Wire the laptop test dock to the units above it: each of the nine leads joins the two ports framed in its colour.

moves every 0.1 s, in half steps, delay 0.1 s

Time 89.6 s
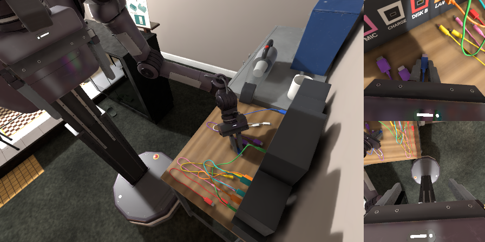C551 R447549311499600500438500421110e382456271 L535668340517577438404500473015e453594404

L488484514500496500500
L475472532501490498500e452506516
L456472545500484497500e422508521
L440476551498478499500
L450462548500472500500
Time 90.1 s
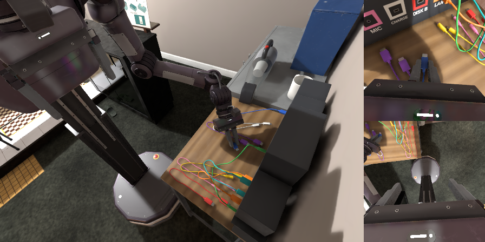C551 R447549311499600500438500421110e382456271 L530664346522577440406500466015e443595408

L474446538500470500500
L516436523500472500500
L552432510500476500500
L573432504500476500500
L577436508500476500500
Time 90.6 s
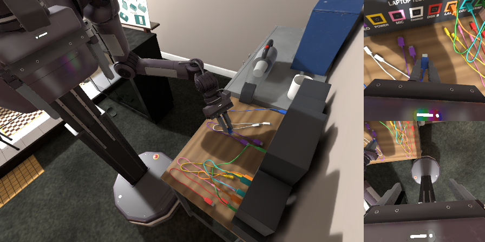C551 R447549311499600500438500422110e382456271 L528649355537577448418500443015e429595409

L576438510500478500500e553506473
L575438508500478500500e557504471
L574440506500478500500e559500475
L574444506501480498500e559496478
L567456498501484498500
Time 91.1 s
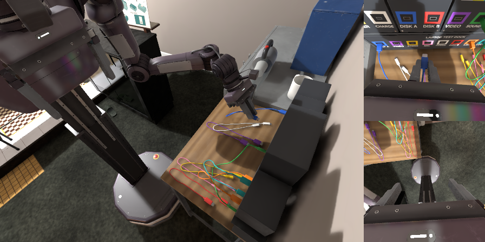C551 R447549311499600500438500421110e382456271 L550633357547577457432500426015e443596403

L557468491500486500500
L542480488
L526492487
L511496491
L501496496
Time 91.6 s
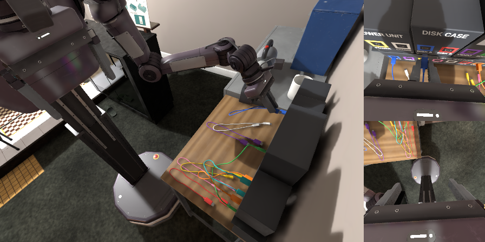C551 R447549311499600500438500421110e382456271 L565626355551577462440500420015e455594399

hold
hold
hold
hold
L501498498498498499500
L502498497
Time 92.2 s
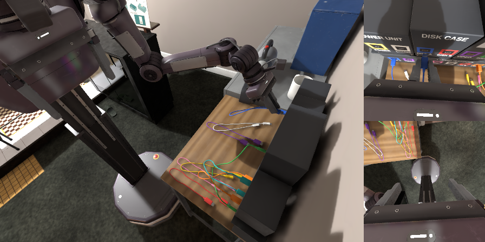C551 R447549311499600500438500421110e382456271 L566626354551577462440500420015e456594399

L503498495
L503496495
L505496493
L505496493
L509496491
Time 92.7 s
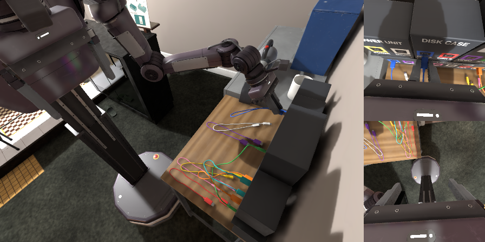C551 R447549311499600500438500421110e382456271 L568626353552577462440500420015e457593398

L512496489
L515496486
L519496484500500497500
hold
hold
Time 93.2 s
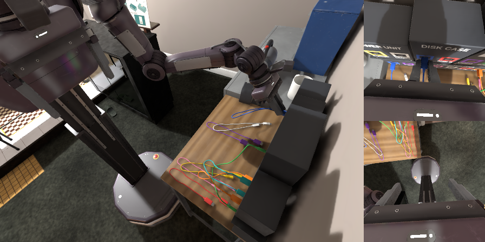C551 R446549312500600500438500421110e382456271 L570626352551578462440500420015e460592398

L512494489
hold
hold
L505496493
L497496500
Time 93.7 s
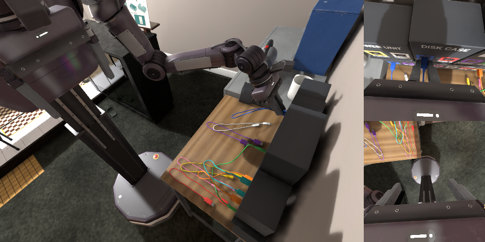C551 R447549312500600500438500421110e383456271 L570626352551578463440500420015e461592397

L494498501
L494496501
hold
hold
hold
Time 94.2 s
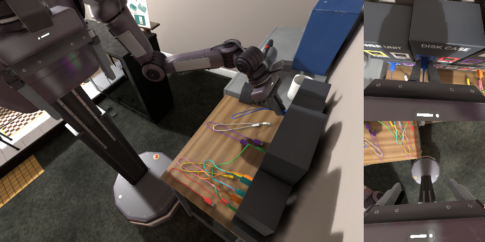C551 R447549311499600500438500422110e382456271 L570626352552577462440500420015e459593398

hold
L496496499500500500511
L497496498
hold
L497496500
hold
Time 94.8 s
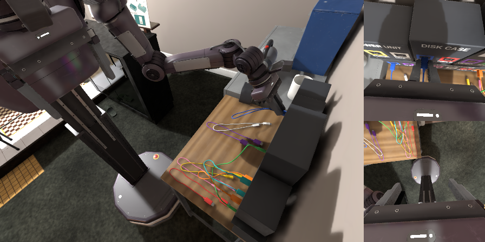C551 R447549311499600500438500421110e382456271 L570626352552577462441500420016e459593398

hold
hold
hold
L483480507
L465462515
L439456511502500501500
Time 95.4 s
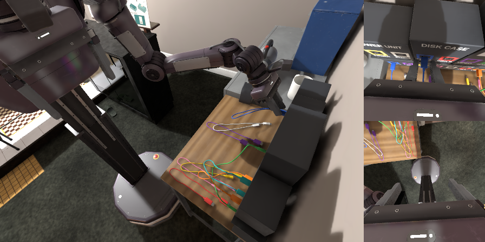C551 R447549311499600500438500422110e382456271 L568624352552577462441500420026e458593398

L417464500504500505474
L405486492506500509500
L403512486508500510500
L401532484508500510500
L404540484508500510500
